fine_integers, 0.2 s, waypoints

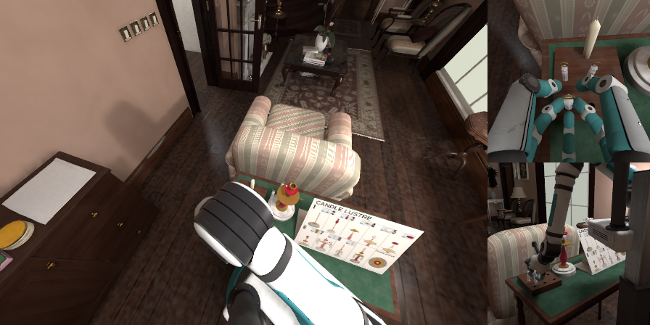R 183 491 879, 67 24 -70, -34 -74 -58, 33, tips 0 -30 147, 29 -10 147, 7 11 148, -18 25 146, -13 -3 148. Base. Camera -9 239 1705, 41 38 -83, 69 -73 0
18342,49105,87909,-24237,7561,-8482,3318,0,-3022,14681,2913,-965,14692,704,1097,14768,-1780,2480,14630,-1303,-333,14767,0,0,0

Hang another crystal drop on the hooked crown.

19423,45857,89269,-24365,8612,-8355,2953,0,-3032,14716,2937,-974,14701,294,727,14500,-1810,2425,14632,-862,-37,14507,-7,-13,-1
